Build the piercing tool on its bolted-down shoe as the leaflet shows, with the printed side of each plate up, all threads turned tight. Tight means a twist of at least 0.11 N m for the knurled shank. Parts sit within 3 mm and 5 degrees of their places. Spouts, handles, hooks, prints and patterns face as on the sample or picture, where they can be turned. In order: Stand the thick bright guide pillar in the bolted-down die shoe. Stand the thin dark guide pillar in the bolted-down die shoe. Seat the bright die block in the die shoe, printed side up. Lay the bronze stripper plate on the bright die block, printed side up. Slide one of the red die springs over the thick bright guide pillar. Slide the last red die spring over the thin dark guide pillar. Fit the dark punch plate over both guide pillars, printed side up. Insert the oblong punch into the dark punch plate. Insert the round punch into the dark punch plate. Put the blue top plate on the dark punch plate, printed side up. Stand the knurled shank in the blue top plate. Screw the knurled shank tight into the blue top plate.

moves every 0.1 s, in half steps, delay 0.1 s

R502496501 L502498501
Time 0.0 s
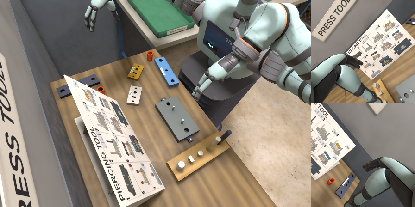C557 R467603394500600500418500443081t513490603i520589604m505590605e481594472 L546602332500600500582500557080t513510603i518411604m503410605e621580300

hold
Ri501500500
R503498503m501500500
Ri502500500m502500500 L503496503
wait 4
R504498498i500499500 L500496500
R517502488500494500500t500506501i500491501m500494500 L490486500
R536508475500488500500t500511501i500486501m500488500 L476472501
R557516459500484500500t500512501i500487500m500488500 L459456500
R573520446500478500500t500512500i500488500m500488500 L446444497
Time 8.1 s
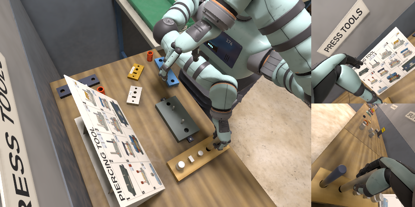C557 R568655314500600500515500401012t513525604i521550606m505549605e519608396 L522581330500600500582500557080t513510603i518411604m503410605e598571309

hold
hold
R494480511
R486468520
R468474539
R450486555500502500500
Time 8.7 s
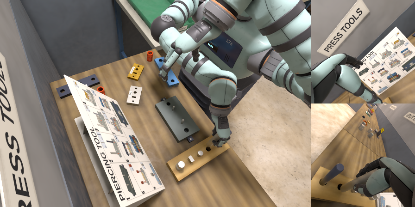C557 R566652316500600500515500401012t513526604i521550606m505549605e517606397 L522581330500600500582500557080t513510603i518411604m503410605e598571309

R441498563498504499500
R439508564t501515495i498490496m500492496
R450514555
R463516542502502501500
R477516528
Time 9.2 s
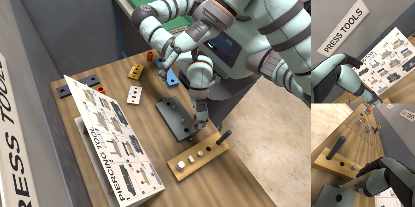C557 R551654331500600498513498401012t513525604i521550605m505549605e500606410 L522581330500600500582500557080t513510603i518411604m503410605e598571309

R487514515
R495506509
hold
hold
hold
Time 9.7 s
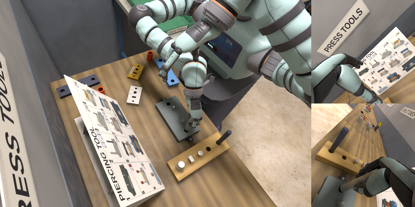C557 R548657334500600499513499401012t513525604i521549605m505549605e496608414 L522581330500600500582500557080t513510603i518411604m503410605e598571309

R500498503
R499502502
R500504500
R500506500
R500506503t502516495
R502506504
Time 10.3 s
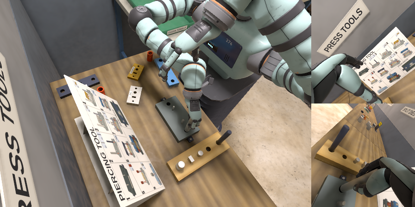C557 R548659333500600499513499401012t513525604i521549605m505549605e497609413 L522581330500600500582500557080t513510603i518411604m503410605e598571309

R502506504
R500504503
hold
hold
R500500503
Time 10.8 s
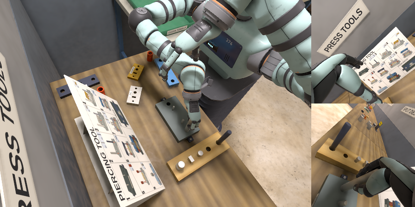C557 R548661334500600499513499401011t513525604i521549605m505549605e497611413 L522581330500600500582500557080t513510603i518411604m503410605e598571309

R501500506491500498500
R502502507481500498500
R501502508478500498500
R502502510478500498500
R502506507486500499500
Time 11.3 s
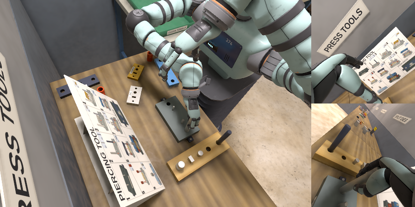C557 R548661334502599487512486402011t513525604i521549605m505549605e494614416 L522581330500600500582500557080t513510603i518411604m503410605e598571309

R500510503
R500512500
R501514498
R503514500
R502514501t503516495i497490496
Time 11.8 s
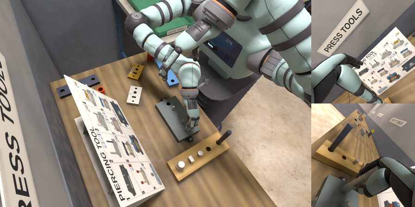C557 R548664334502598483512482402011t512525604i521549605m505549605e493619418 L522581330500600500582500557080t513510603i518411604m503410605e598571309

R499514502
R500514500
R500514500
R502514501
R502518501
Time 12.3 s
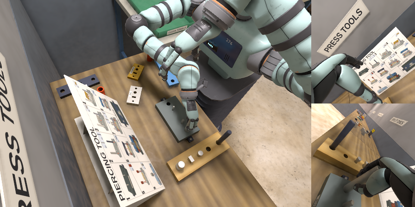C557 R548666334502598482512482402011t513526604i520550605m505549605e493621418 L522581330500600500582500557080t513510603i518411604m503410605e598571309

R500520503
R500524503t501515495i499491497
R500528500
R500526500
R502530501
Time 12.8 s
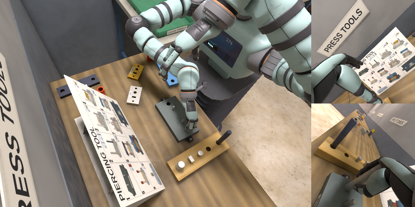C557 R548668334502598482512482402011t513526603i521550605m505549605e493622418 L522581331500600500582500557080t513510603i518411604m503410605e598571309

hold
R500498497500500500500
R500498500
hold
hold
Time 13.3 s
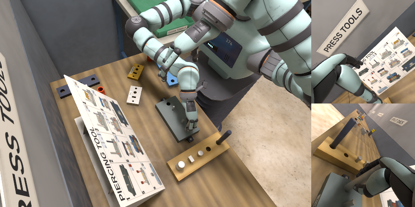C557 R548668334502598482512482402011t513526604i521550605m505549605e493622418 L522581330500600500582500557080t513510603i518411604m503410605e597572309

hold
hold
R502496501
hold
hold
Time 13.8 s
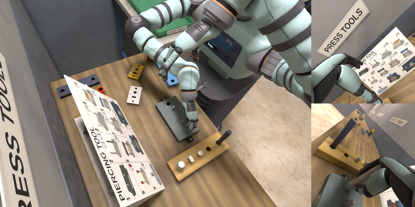C557 R548667334502598482512482402011t513526604i521550605m505549605e493622418 L522581330500600500582500557080t513510603i518411604m503410605e598571309

R500496503
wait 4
R503496503
R502498501t501510497i498495498m500496498 L506498502500502500500
R502500501t500502500i500499500m500499500 L523496501500510500500
R502502501t500499500i500501500m500501500 L543494499500518500500
Rt500499500i500501500m500501500 L562490494500528500500
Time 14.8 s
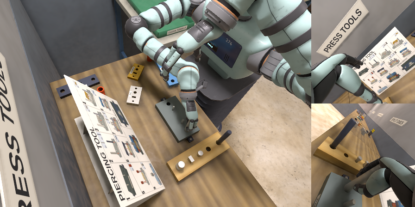C557 R548667334502598482512482402012t513525604i521551606m505549605e493622418 L524581330500600500584500555080t513510603i518411604m503410605e600572308

R502494501t500498500i500502500m500502500 L576490490500534500500
R502476501t500498500i500503500m500503500 L583492491500538500500
R500454503t500493500i500509500m500510500 L579494492500536500500
R500436503t500492500 L566496495501530498500
R503426503t500495500i499505500 L550500499500524497500
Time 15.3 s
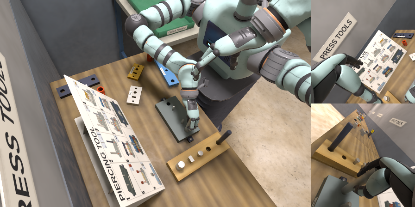C557 R548663334502598482512482402022t512521604i521556606m505554605e492619418 L544580327499600500596501526080t513510603i518411604m503410605e618579301

R507426501503498500500t500500501m501502500 L530506501500516497500
R508438499 L517506501501508498500
R504466501e504502495
Rt500501500e500540497
R522494492503500500500t500499500i500502500m500502500e516528477 L499498504
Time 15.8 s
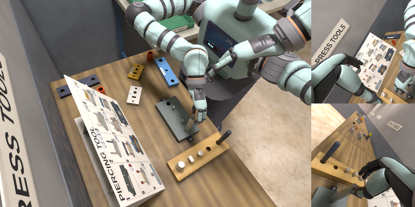C557 R550647334502599483513483402031t512517605i520561606m505560605e493609417 L552581326500600500599500513080t513510603i518411604m503410605e625582300

R562486476509500502500e549490444
R589480464513498503500e575454427
R598478459514498501500
R590484463514498501500
R574490473512498502500
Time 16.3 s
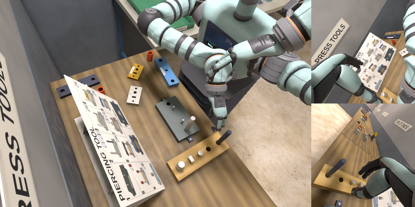C557 R566644326501600493514493401033t512517605i520562606m506562605e508605403 L552581326500600500599500514080t513510603i518411604m503410605e625582300

R554496482507498501500
R533504488e536514478
R517506496500500500500e519520487
R507502501
R502498501500500500500
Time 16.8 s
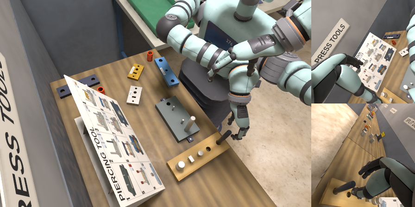C557 R580644321500600500515500401033t512517605i520562606m506562605e522604395 L551581326500600500599500514080t513510603i518411604m503410605e625582300

hold
hold
R499516504
R499536504e497510500
R502550504e500506500
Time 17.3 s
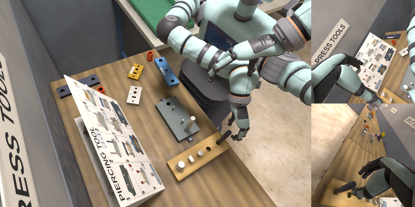C557 R580646321500600500515500401033t512517605i520562606m506562605e522605395 L552581326500600500599500514080t513510603i518411604m503410605e625582300

R500556503e500508500
R500554503e504504498
R502548504e504502498
R500534503e504504498
R500522503
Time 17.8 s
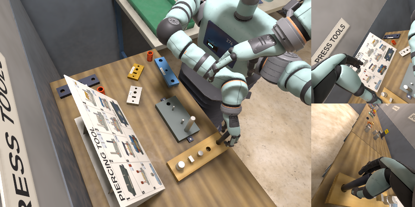C557 R580661321500600500515500401033t512517605i520562606m506562605e522606395 L552581326500600500599500514080t513510603i518411604m503410605e625582300

R500508503
hold
hold
Rt500507500i500494500m500494500
hold
Rt500507500i500494500m500494500
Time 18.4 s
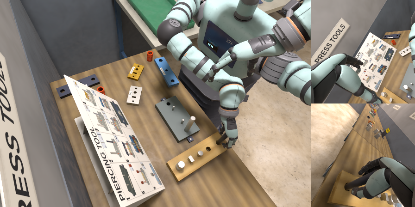C557 R580664321500600500515500401031t512518605i520561606m506561606e523607394 L552581326500600500599500514080t513510603i518411604m503410605e625582300

Rt500506500i500493500m500494500
Rt500506500i500493500m500494500
Rt500506500i500493500m500494500
Ri500495500m500494500
Rt501505498i499497499m500498499
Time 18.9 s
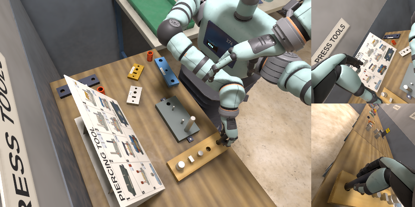C557 R580664321500600500515500401013t512526605i521551606m506552606e523607394 L552581326500600500599500514080t513510603i518411604m503410605e625582300

Rt501512496i499495498m499496498
Rt502518493i498492497m499494496
R500490503t502519493i498491496m499493496
R500480503i498490496m500492496e503476503
R500468503e503472503
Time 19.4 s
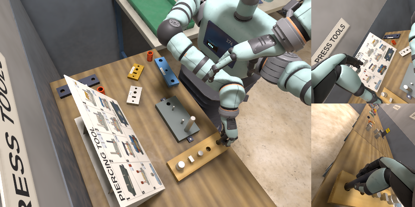C557 R580664321500600500515500401010t512529604i520551606m505551605e523607394 L552581326500600500599500514080t513510603i518411604m503410605e625582300

R502460504t502517494
R501462506
R499470504
R500482503
hold
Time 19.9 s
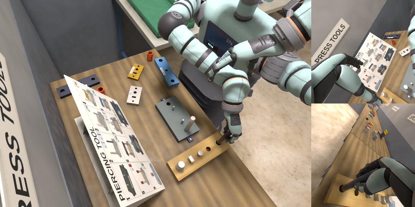C557 R580656321500600500515500401010t512528605i521550606m505551605e523600395 L552581326500600500599500514080t513510603i518411604m503410605e625582300

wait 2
R502494504
R498494506
R486490517498498499500
R470486533498494499500
R449480549500488500500
